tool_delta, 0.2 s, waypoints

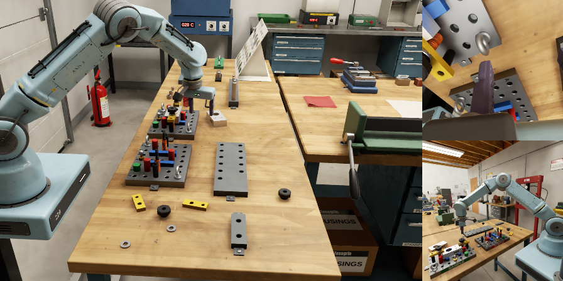R -56 500 1227, 2 100 5, 96 0 -28, 62. Base. Camera 600, 1 45 89, 100 -2 0

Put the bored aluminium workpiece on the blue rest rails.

R584524530501502468500 B500501500
